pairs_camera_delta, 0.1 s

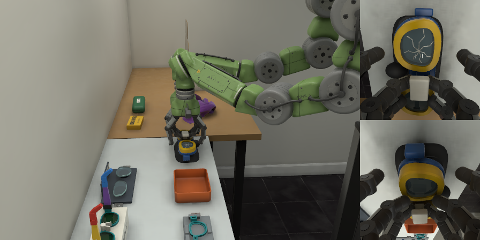R 16 40 1174, 4 100 -4, 100 -4 6, 82, tips 18 -49 147, 18 49 147, -18 23 145, -18 -21 145. L 19 63 1108, 1 91 41, -100 4 -6, 83, tips 18 50 146, 18 -49 147, -18 -13 145, -18 13 145. Base. Camera 568, -2 -91 -40

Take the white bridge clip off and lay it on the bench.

R: position x=+4 y=+17 z=+7 rotation rx=+1.2 ry=+0.3 rz=-0.6 grip=+1 thumb thumb_x=+0 thumb_y=+0 thumb_z=+0 index index_x=+0 index_y=+0 index_z=+0 middle middle_x=+0 middle_y=-10 middle_z=+3 ring ring_x=+0 ring_y=-4 ring_z=+4 | L: position x=-3 y=-6 z=-2 rotation rx=+0.0 ry=+0.1 rz=-0.2 grip=-1 thumb thumb_x=+0 thumb_y=+0 thumb_z=+0 index index_x=+0 index_y=+0 index_z=+0 middle middle_x=+0 middle_y=+18 middle_z=-8 ring ring_x=+0 ring_y=-21 ring_z=-10 | base forward=+0 left=+0 turn_left=+0.0
